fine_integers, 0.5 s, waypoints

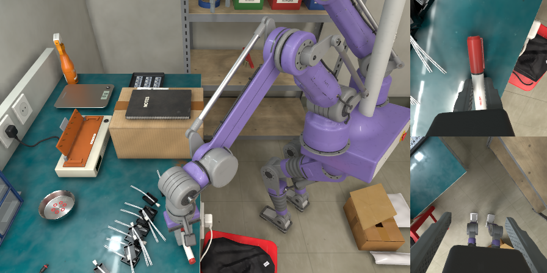R 508 88 320, 0 0 -100, 0 -100 0, 80. L -6 774 15, 0 0 -100, -39 -92 0, 16. Camera -301 997 764, 50 -51 -70, -71 -70 1
50769,8816,32043,-31415,-14,-2,8000,-629,77370,1473,30795,-6196,-4,1573

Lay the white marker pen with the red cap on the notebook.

50772,8812,32046,-31415,-14,-3,8000,12460,69208,11504,31177,-3719,-23,4
